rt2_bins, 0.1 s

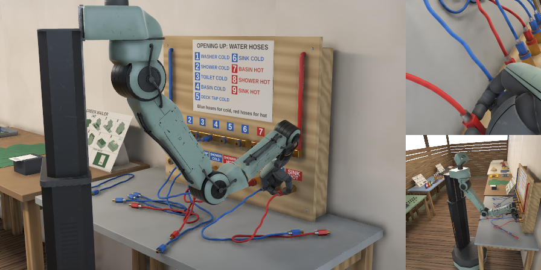R 624 273 103, 46 -1 -89, -49 83 -27, 5, tips 23 39 128, 24 71 130, 8 54 75, -14 51 68. Base. Camera -116 -1353 683, 26 95 -20, 96 -26 -1

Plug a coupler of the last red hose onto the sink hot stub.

0 129 128 128 128 128 127 255 128 128 128 128 128 128 128 128 128 128 128 128 128 128 128
